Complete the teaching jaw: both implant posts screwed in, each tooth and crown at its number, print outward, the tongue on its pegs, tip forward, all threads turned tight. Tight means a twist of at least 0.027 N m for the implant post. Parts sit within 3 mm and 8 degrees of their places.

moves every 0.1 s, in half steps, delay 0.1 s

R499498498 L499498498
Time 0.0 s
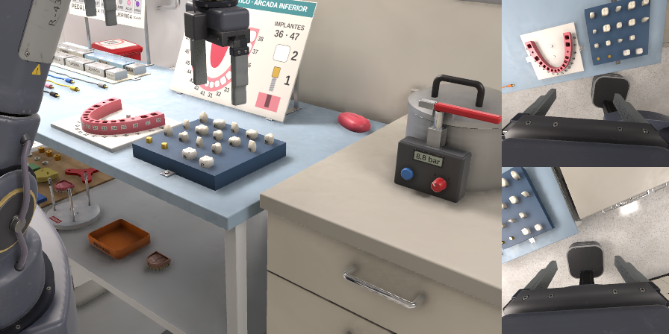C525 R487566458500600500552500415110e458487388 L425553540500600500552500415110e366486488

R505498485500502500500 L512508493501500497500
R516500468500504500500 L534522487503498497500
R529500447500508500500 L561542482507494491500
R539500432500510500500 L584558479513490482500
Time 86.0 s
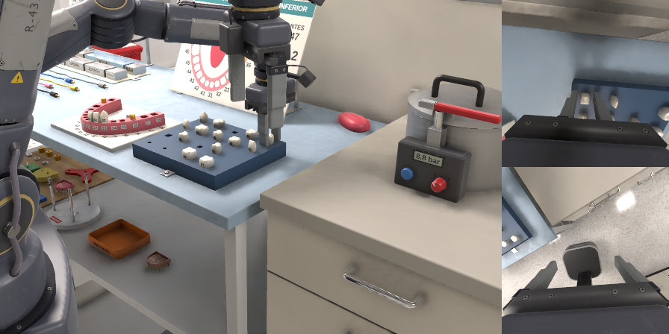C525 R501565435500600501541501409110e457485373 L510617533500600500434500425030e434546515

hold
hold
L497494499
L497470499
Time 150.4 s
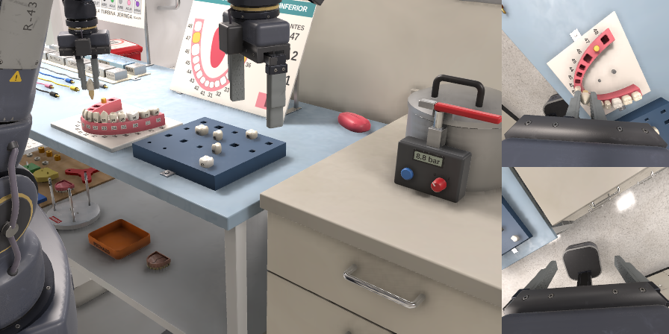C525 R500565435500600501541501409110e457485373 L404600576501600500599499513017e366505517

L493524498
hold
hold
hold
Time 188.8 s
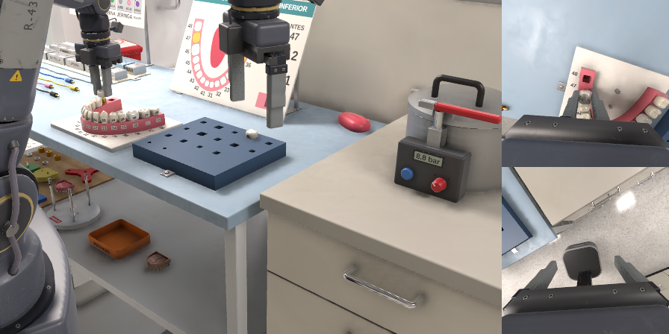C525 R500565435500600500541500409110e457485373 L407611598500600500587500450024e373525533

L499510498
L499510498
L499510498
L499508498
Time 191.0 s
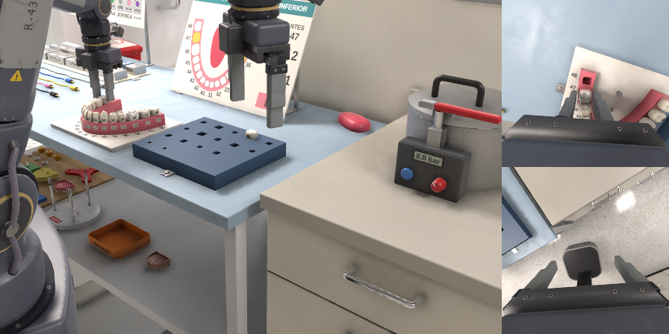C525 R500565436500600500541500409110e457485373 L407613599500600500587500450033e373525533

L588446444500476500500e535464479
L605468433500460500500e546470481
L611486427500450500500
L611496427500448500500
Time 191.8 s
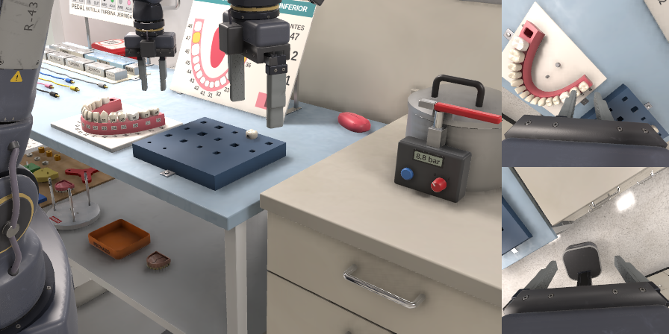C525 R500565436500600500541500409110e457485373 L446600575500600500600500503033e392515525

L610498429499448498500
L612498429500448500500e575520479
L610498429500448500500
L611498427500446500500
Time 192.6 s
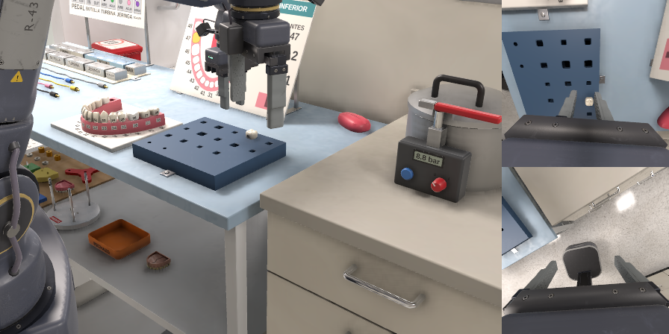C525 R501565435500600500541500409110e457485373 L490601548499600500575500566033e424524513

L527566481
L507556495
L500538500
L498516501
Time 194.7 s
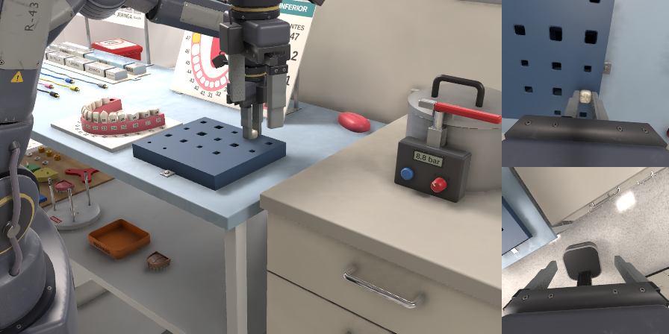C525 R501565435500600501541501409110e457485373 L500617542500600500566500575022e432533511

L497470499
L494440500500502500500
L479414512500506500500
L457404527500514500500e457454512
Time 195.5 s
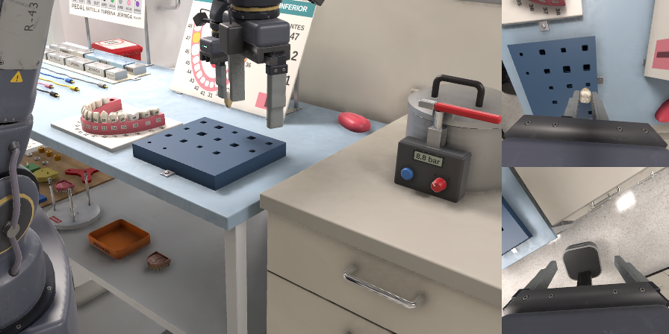C525 R500565435500600501541501409110e457485373 L485596552500600500582500558022e419521515

L392498572500554500500
L394498571501554502500
L395498573501554502500
L395498573500554500500
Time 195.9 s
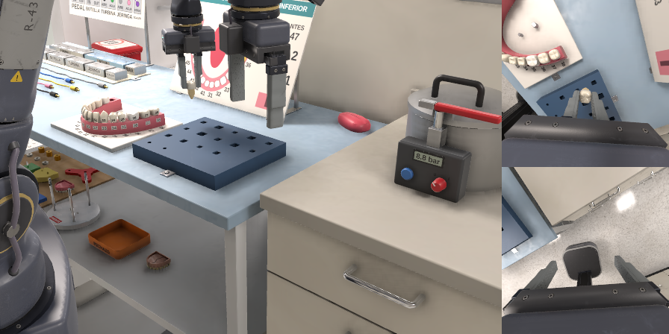C525 R500565435500600501541501409110e457485373 L463596567500600500597500523022e404516521

L393498574500554500500
L394498571500552500500
L394498571501552502500e444518527
L392498572501554502500
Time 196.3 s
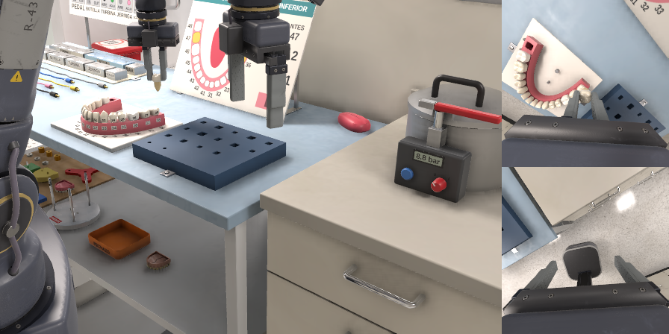C525 R500565435500600501541501409110e457485373 L444596581500600500600500491022e392517526

L398500570500554500500
L396504571500552500500
L403520566500542500500
L416534555503530501500
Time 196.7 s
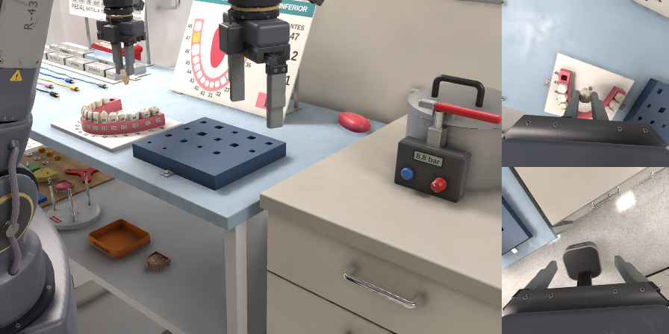C525 R500565435500600500541501409110e457485373 L423596596500600500589500454022e381522531

L445546535503518501500
L474542516
L492528503500502500500
L497506499
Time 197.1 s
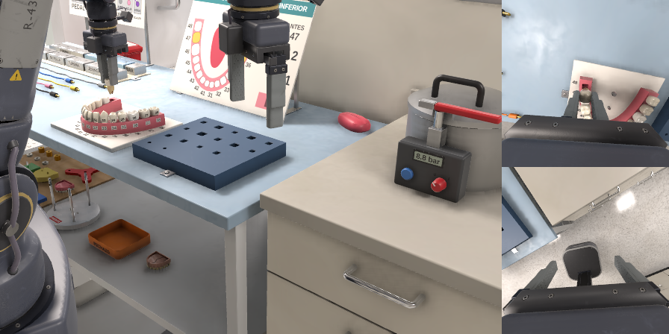C525 R500565436500600500541500409110e457485373 L410606604500600500581500442022e377529535

hold
hold
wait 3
L500496496
hold
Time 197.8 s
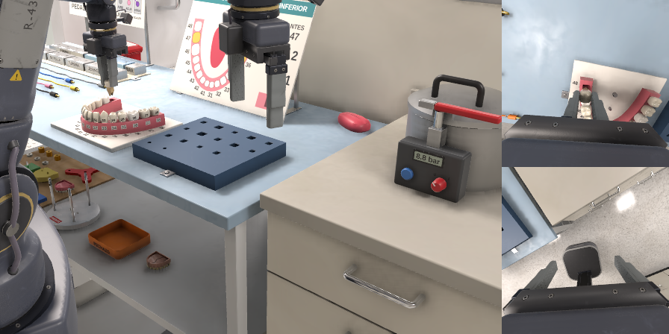C525 R500565435500600500541500409110e457485373 L410606604500600500581500442022e377530535

hold
hold
L501510497
L501522497
L499528496
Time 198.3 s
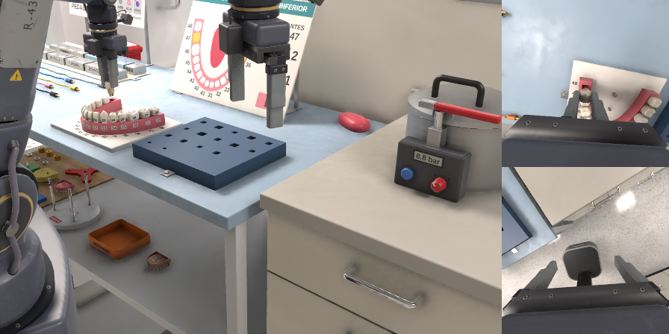C525 R500565435500600500541500409110e457485373 L411607604500600500581500442022e377530535

L499524498
L499522496
L499518498
L499514498
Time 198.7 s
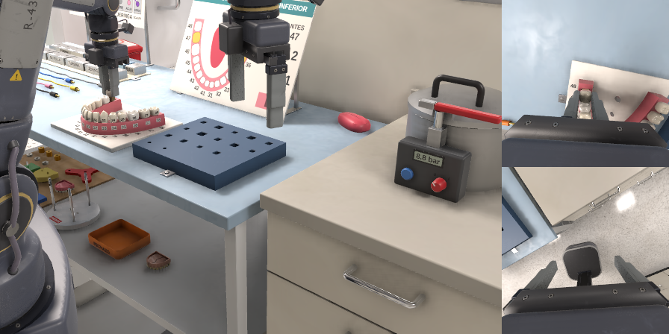C525 R500565435500600500541500409110e457485373 L410613604500600500581500442022e377532536

L499508498
L501504497
L499502498
hold
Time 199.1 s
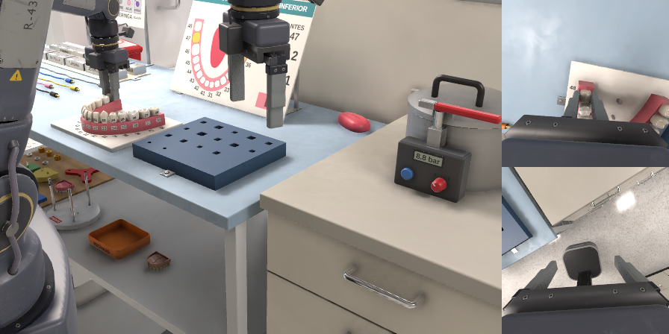C525 R500565435500600500541500409110e457485373 L410615604500600500581500442022e377533536

hold
L499500498500500500510
L499500498500500500509
hold
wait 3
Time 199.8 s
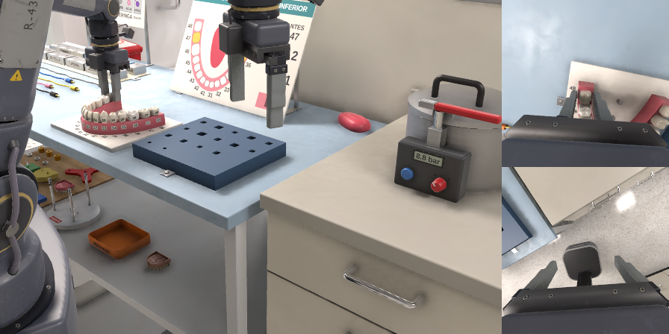C525 R500565436500600500541500409110e457485373 L410615604500600500581500442032e378533537

L501480497
L501454497
L488426490500504500540
L463410475500512500540
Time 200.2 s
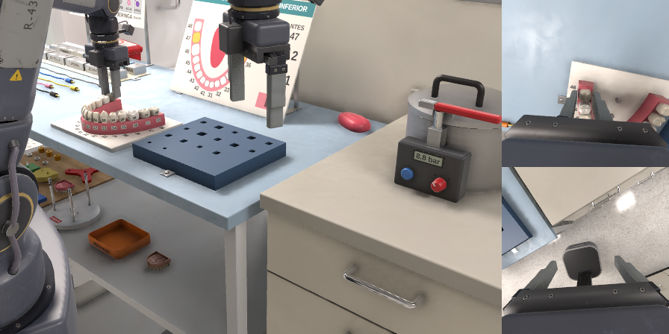C525 R500565436500600500541500409110e457485373 L411613604500600500581500442031e378532536

L433420459500520500540e439428461
L411442443500528500540
L397468436500532500530
L394484433500534500500
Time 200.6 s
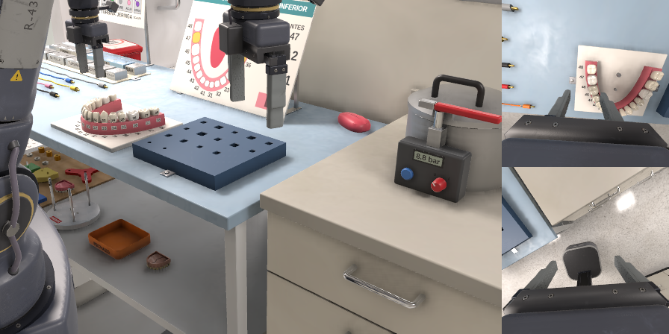C525 R500565435500600500541500409110e457485373 L399596597500600500573500432063e367517528

L393492431500534500500
L399494435498532501500
L413496445498526501500
L435496458500514500500
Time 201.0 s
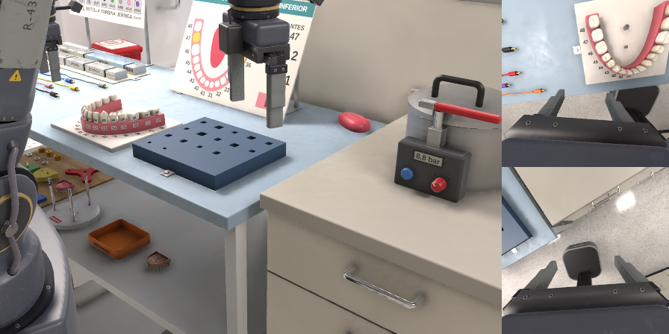C525 R500565435500600500541500409110e457485373 L377594584500600501555500416079e355505515

L461498474500506500500
L482498487
hold
hold
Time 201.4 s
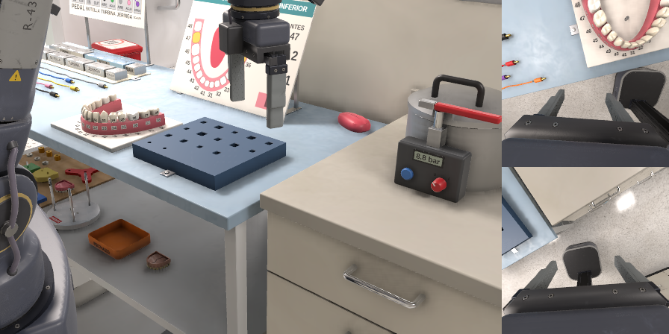C525 R500565435500600500541500409110e457485373 L368594578500600500549500413079e352501509

hold
B501500497
B504500490
B509499478
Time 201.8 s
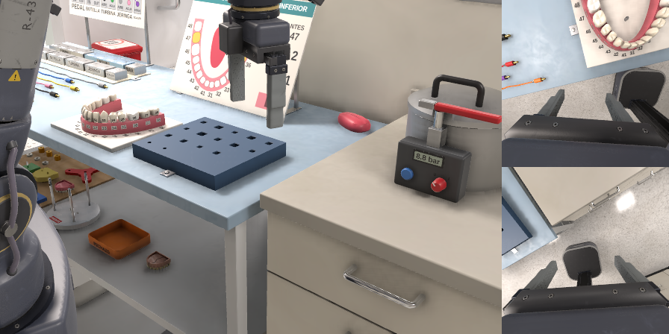C525 R501565435500600500541500409110e457485373 L369594578500600500548500412079e352501509

L501498497 B514499466
B518498454
B521498446
B525497436
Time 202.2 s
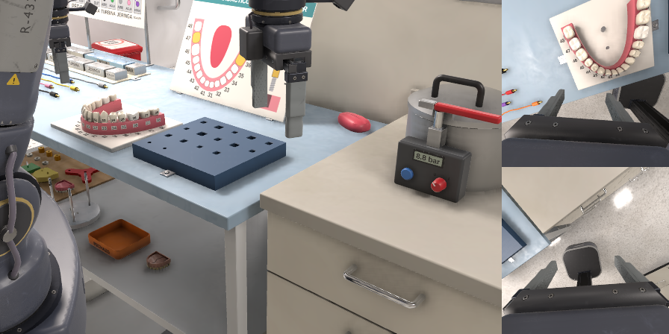C525 R509565426500600500531500405110e459485370 L393594582500600500539500408079e366501514

B528496428
B531495422
B532496419
B533496416
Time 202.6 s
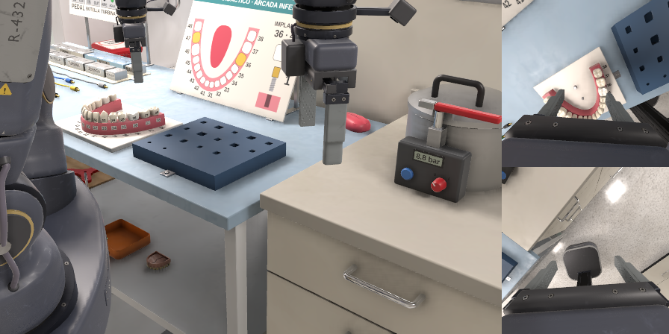C525 R521565405500600500511500401110e460485361 L440594581500600500519500402079e398501521

B532495418
B531495421
B531496421
B528497428
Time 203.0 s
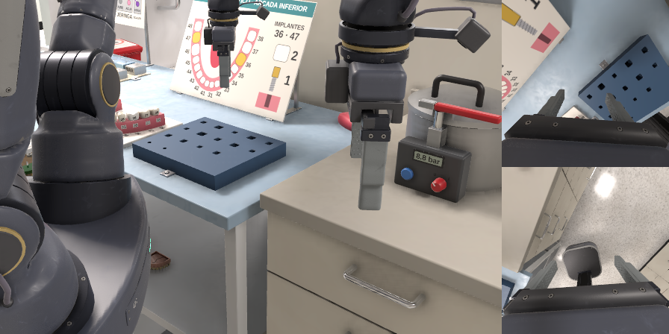C525 R529565378500600501487501401110e460485350 L491594569500600500496500400079e437501520

B526497434
B522497442
B518498454
B514498464
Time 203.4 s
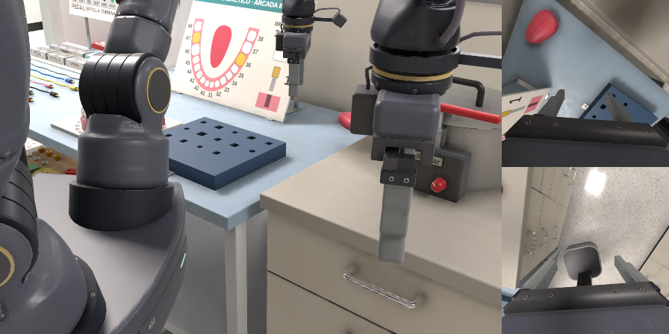C525 R531565358500600501470501405110e457485341 L528594552500600500478500403079e467501513

B510499476
B505500488
hold
hold
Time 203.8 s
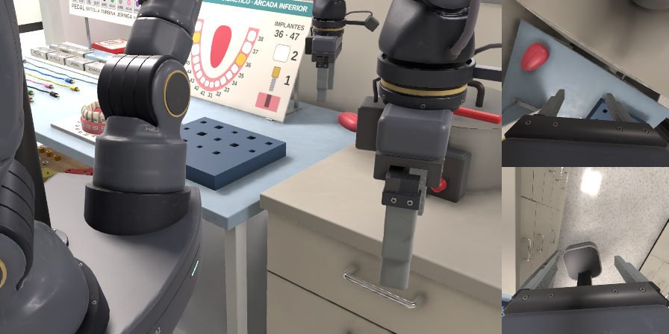C525 R531565350500600501464501407110e456485338 L540594545500600500472500404079e479501508

hold
hold
hold
hold
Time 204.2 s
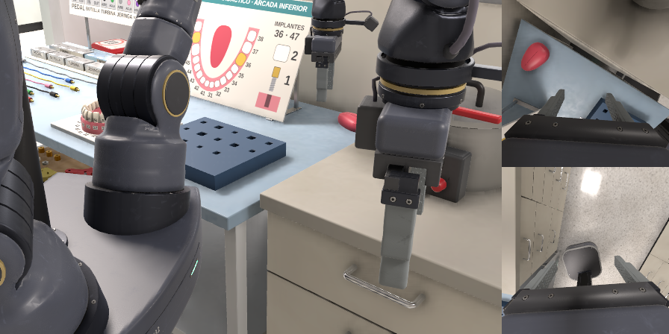C525 R531565351500600500464500407110e456485338 L540594545500600500472500404079e479501508

L518488519501504502500
L539480543503512508500
L559482568508532516500
L571490582513550525500
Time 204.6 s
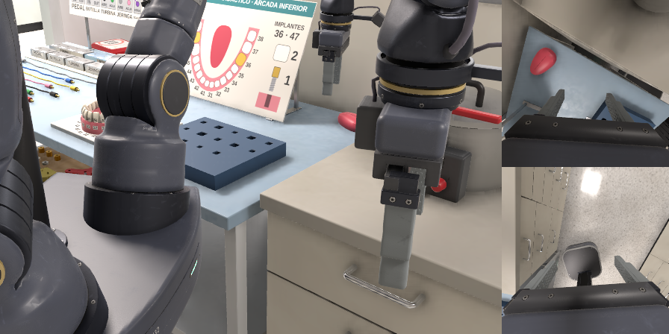C525 R531565351500600500464501407110e456485338 L544592549498600501468500405079e483504511

L576512591519560529500
L577534593524564531500
L561566578528564528500
L541588553528560524500
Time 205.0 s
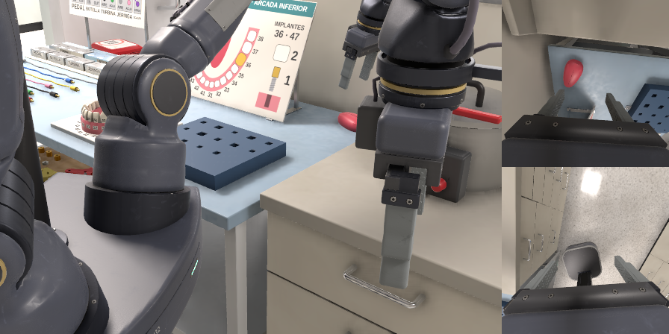C525 R531565351500600500464500407110e456485338 L559595567482597516434500425079e504526517

L521590533523544515500
L509570514513524506500
L501538504
L498514501
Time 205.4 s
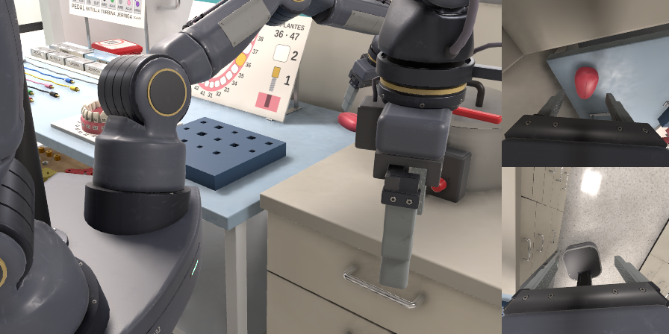C525 R531565351500600500464500407110e456485338 L565613575478591536414500449079e512537516

hold
hold
L497508497500502500500
L495520498
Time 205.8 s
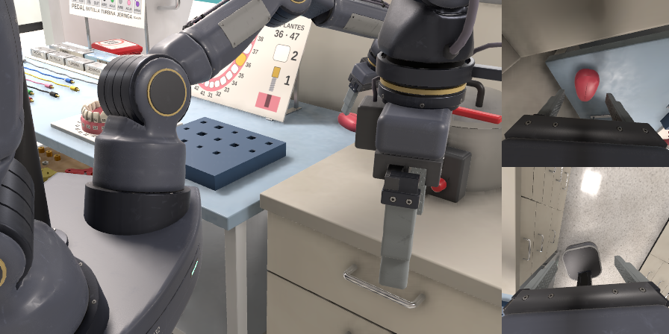C525 R531565351500600500464500407110e456485338 L565614575479591536414500449079e513538516

L495530498501502502500
L496532500
L497530499
L497524499
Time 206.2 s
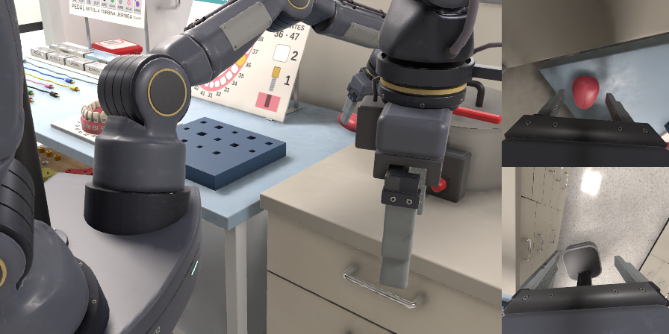C525 R531565351500600500464500407110e456485338 L565620575478590537413500450079e513540516

L497516499
L497510499499500498460
L497502499499500498460
L499500496500500500460
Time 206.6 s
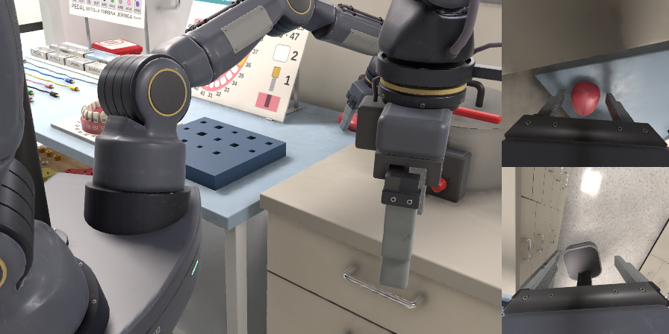C525 R531565351500600500464500407110e456485338 L565624575479591537413500450079e514542517

L499496498
L497498499500500500460
L497498499500500500460
L497492499500500500490
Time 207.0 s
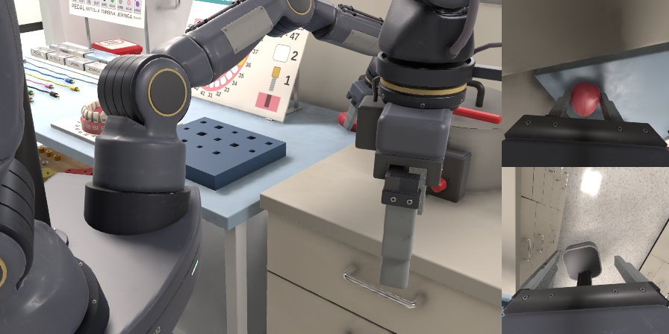C525 R531565351500600500464500407110e456485338 L565624575479591537413500450055e514543517

L497468499500500500490
L496438500500498500490e487472499
L481406501500494500500e474450499
L458392503500488500500
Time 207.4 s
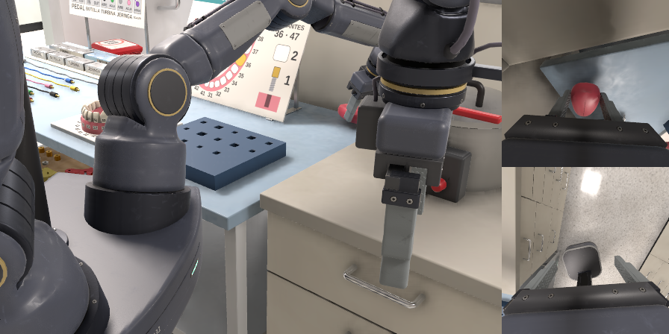C525 R531565351500600500464500407110e456485338 L565616575478591536414500449055e513540516

L426402506500478500500
L398434508500466500500
L376462512500456500500
L371484509500450500500
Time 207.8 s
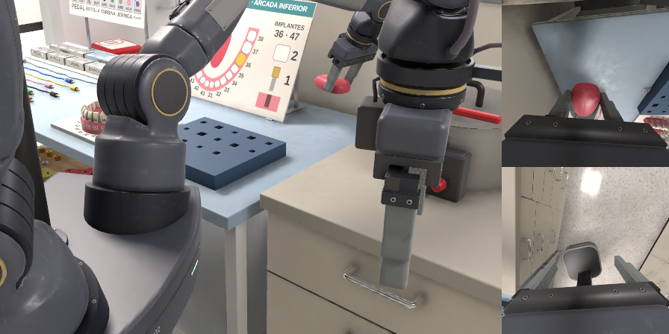C525 R531565351500600500464500407110e456485338 L551600576474591533422500437055e503525517

L366494511500448500500
L366498511500448500500
L365498510498448501500e444476510
L369498508498450501500
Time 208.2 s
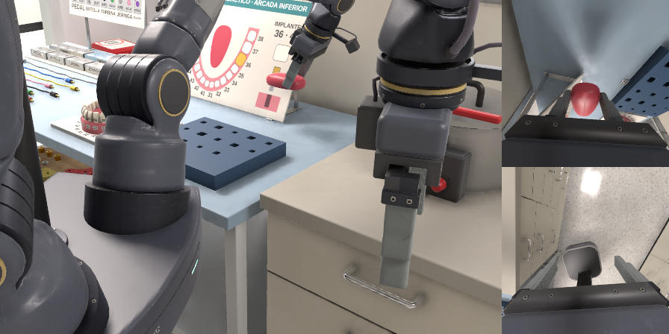C525 R531565351500600500464500407110e456485338 L521598579463591520453501412055e491515518

L371498509501450502500
L369496510501448502500
L367496509500448500500
L369496510500448500500
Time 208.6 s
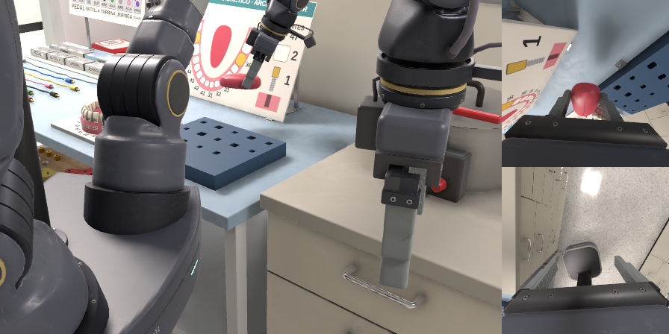C525 R531565351500600500464500407110e456485338 L495598581458591505488500401055e481512519

L371498509500448500500
L371498509500450500500
L371498509500450500500e452512520
L371498509500450500500
